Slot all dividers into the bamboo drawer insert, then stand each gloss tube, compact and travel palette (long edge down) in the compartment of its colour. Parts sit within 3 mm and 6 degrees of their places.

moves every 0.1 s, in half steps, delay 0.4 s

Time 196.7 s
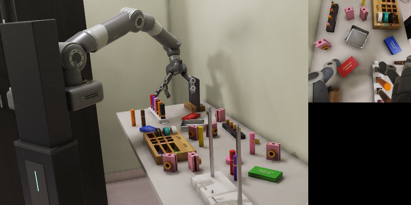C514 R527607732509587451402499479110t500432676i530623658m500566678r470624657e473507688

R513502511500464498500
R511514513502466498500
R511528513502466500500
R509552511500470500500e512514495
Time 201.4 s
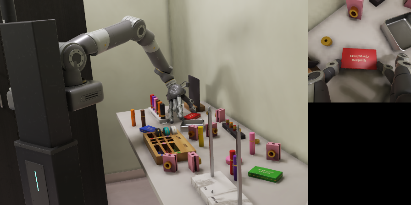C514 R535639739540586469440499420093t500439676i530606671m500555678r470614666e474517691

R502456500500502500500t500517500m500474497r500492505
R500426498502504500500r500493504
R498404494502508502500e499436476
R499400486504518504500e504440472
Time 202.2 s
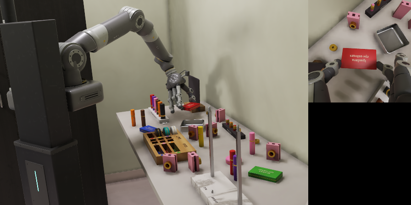C514 R534621738537587468436499423094t500438676i530605673m500555678r470600674e474506687

R496492472508536506500
R496498472508536506500
R496498470508534504500
R496498470508534504500
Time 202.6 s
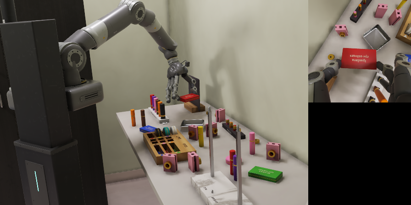C514 R533610733526590465421499439094t500438676i530605672m500555678r470599675e475498681

R494498470510536505500
R496496470510536503500
R496496470510534503500
R494498470510534503500
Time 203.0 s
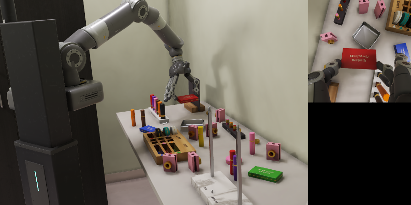C514 R532609726511593466406499466094t500438676i530605672m500555678r470598675e479496676

R494498470510536501500
R494496470510536499500
R494496470510534499500
R494498470510534499500
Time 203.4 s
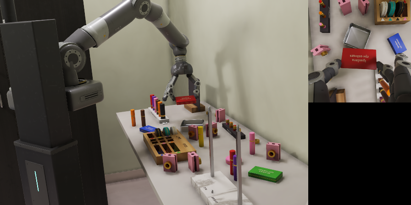C514 R530608720502596471401499489094t500438676i530605672m500555678r470598675e482492669

R494498470510534499500
R494496470510534499500
R492496469510536499500
R494496470510536497500
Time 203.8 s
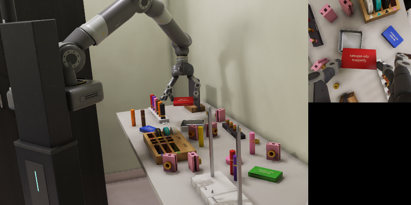C514 R529608713495598480402499521094t500438676i530605672m500555678r470598675e483486661

R494498470508534494500
R492498469508534494500
R492496469508534494500
R492496469508534494500
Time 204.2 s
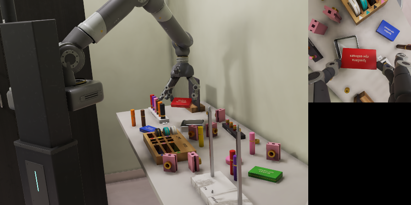C514 R527607706493599490412498547094t500438676i530605672m500555678r470598675e483479653

R492498469506536492500
R492498469506536492500
R492496471506534492500
R494496470504534492500
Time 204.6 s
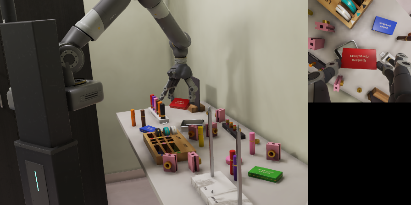C514 R526607700496600498427499569094t500438676i530605672m500555678r470598675e480472647

R492498471504534492500
R492498473503534490500
R492498471503534490500
R490498471503534490500
